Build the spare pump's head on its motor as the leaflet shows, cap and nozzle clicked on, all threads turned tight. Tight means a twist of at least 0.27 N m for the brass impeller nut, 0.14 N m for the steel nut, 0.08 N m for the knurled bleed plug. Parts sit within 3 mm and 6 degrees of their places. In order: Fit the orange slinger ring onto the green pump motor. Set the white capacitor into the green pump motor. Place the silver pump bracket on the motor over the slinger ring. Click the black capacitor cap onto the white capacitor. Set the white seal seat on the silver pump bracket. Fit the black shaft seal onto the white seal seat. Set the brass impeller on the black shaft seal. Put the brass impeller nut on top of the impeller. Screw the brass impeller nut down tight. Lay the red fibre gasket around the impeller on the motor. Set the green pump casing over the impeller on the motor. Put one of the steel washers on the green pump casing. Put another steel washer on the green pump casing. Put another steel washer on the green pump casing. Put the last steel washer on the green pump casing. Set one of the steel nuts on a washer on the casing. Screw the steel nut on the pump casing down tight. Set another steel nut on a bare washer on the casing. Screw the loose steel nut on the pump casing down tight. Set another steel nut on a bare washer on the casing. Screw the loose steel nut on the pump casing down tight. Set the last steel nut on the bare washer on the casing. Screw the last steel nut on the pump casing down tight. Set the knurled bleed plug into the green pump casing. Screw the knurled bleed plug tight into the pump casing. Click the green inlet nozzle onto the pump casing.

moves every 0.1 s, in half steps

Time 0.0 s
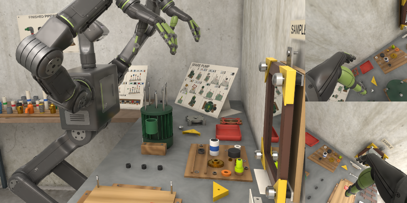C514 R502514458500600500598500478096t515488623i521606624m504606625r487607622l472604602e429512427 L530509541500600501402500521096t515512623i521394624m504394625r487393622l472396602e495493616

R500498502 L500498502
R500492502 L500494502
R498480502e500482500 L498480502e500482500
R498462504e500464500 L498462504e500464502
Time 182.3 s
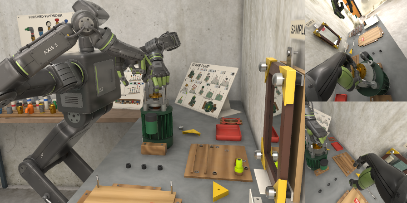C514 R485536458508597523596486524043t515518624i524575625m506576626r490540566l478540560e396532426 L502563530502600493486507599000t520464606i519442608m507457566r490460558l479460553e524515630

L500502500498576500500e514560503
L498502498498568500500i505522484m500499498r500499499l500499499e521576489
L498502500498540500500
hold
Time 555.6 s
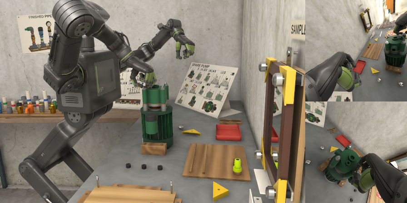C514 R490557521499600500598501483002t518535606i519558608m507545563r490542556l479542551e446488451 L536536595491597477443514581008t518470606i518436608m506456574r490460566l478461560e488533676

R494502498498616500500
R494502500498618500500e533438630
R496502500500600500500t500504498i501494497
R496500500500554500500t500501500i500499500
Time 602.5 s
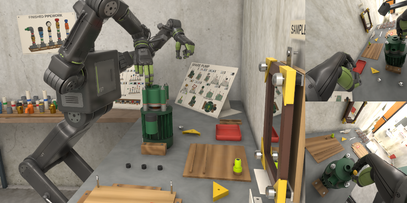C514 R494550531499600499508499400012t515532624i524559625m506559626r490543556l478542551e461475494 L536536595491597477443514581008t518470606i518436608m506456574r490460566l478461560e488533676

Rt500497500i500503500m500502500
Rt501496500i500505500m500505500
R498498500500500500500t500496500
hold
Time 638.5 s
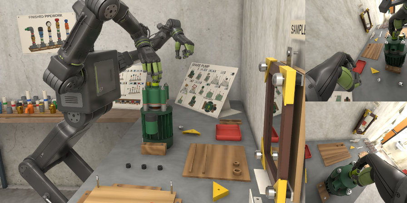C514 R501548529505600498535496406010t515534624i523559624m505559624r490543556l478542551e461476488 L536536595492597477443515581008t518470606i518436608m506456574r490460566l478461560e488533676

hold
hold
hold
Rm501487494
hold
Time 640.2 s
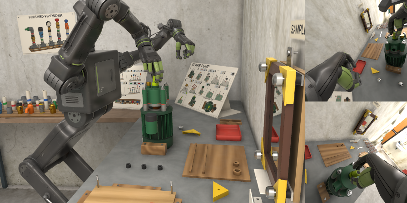C514 R502548529505600498535496406028t515525625i523567625m507569625r490543559l478540553e461476488 L536536595491597477443514581008t518470606i518436608m506456574r490460566l478461560e488533676

Rt500499500r500499503l500499503
R496488498t500501500m500499500r500497504l500500502
R498472498r500498504l500500502
R497454488500496500500
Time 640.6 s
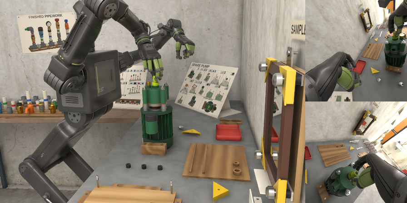C514 R502544529505600498535496406028t515525625i523568625m507568625r490540564l478539556e460475488 L536536595491597477443514581008t518470606i518436608m506456574r490460566l478461560e488533676

R492438472500490498500
R485442443500474496500r500500502l501500502
R477466405500452494500
R474490383499438490500i501501501e413536339
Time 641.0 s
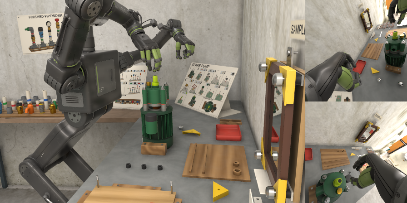C514 R499535514509600500558495419028t515525625i523568625m507568625r490540566l479539559e450475471 L536536595491597477443515581008t518470606i518436608m506456574r490460566l478461560e488533676

R474498383501434490500l500500501e393560340
R474496393501434490500l500500501e386590348
R476494399501432490500e382622360
R478496399502432492500e378640387
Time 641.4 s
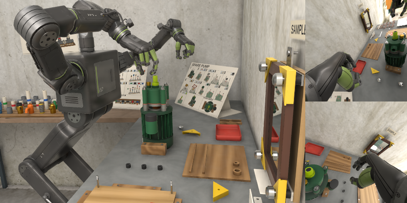C514 R494535495513599507587492451028t515525625i524569626m507568625r490540566l478539559e425494438 L536536595491597477443514581008t518470606i518436608m506456574r490460566l478461560e488533676

R478500397504434494500e377644419
R478502395506436494500
R478504391504438494500
R478508389504440494500
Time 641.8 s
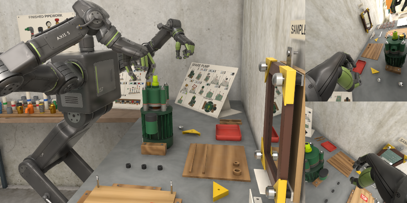C514 R489536470511598519599489501028t515525625i524569626m507568625r490540566l478539559e402522426 L536536595491597477443514581008t518470606i518436608m506456574r490460566l478461560e488533676

R481508405504450494500
R486506431502466496500
R494502462500482498500
R499500486
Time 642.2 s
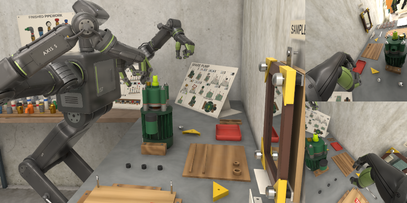C514 R486537458509597524596486523028t515525625i524569626m507568625r490540566l478539559e395531426 L536536595491597477443514581008t518470606i518436608m506456574r490460566l478461560e488533676

hold
hold
hold
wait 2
R500498504
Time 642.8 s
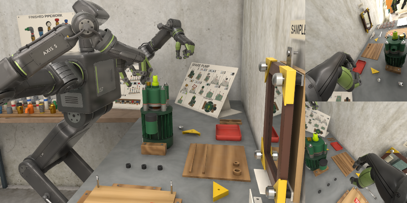C514 R486537458509597523596486522028t515525625i524569626m507568625r490540566l478539559e395531426 L536536595491597477443514581008t518470606i518436608m506456574r490460566l478461560e488533676

hold
hold
R500500500
hold
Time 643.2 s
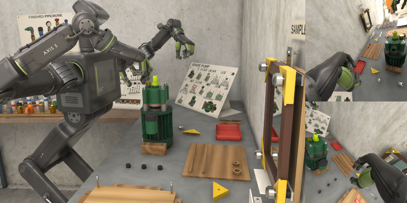C514 R486537458509597523596486523028t515525625i524569626m507568625r490540566l478539559e395531426 L536536595491597477443514581008t518470606i518436608m506456574r490460566l478461560e488533676

hold
hold
hold
hold
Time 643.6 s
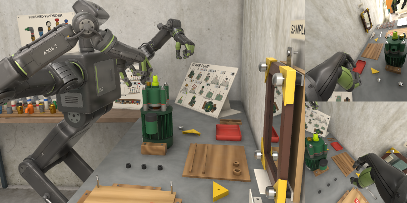C514 R486537458509597523596486523028t515525625i524569626m507568625r490540566l478539559e395531426 L536536595491597477443514581008t518470606i518436608m506456574r490460566l478461560e488533676

done
